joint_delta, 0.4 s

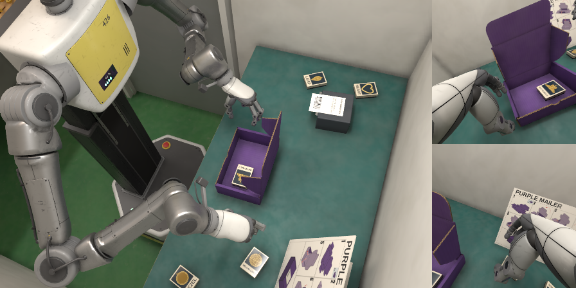R joints 19 50 -31 123 35 -67 60, 591 -233 192, 1 34 -94, 100 -1 1, 42, tips 12 11 130, 16 91 132, 7 47 80, -11 43 71. L joints 5 31 -49 135 -5 -84 69, 444 113 122, 4 -26 -97, -100 -9 -2, 66, tips 12 -10 134, 26 -92 136, 7 -92 135, -11 -43 71. Torso joints 837. Base. Camera 752 -485 1188, -29 39 -87, 91 39 -13

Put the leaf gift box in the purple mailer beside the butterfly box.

R500500500501500499500501t499499500i500500500m500500500r500500500 L551491705338539476384499t500500500i500500500m500500500r500500500 B500500500
